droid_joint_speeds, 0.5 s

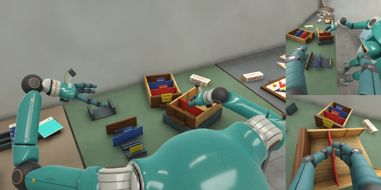R joints 24 59 -6 131 -146 75 -61, 509 -311 135, 77 4 -64, 19 -97 18, 0, tips 0 -9 144, 12 5 146, -12 6 146. L joints 61 57 -4 95 -56 92 -123, 448 170 362, -7 -89 -45, -99 2 12, 126, tips 0 75 145, 12 -74 147, -12 -74 147. Torso joints 465. Base. Camera -421 349 970, 75 -32 -57, -41 -91 -3

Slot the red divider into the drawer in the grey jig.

[-0.01, -0.01, -0.01, -0.01, -0.02, -0.02, 0.00, 0.99, 0.000, -0.036, 0.016, 0.000, 0.038, 0.019, 0.000, 0.033, 0.015, 0.00, 0.00, 0.00, 0.00, 0.00, 0.00, 0.00, 0.00, 0.000, 0.000, 0.000, 0.000, 0.000, 0.000, 0.000, 0.000, 0.000, 0.000, 0.000, 0.000, 0.000]
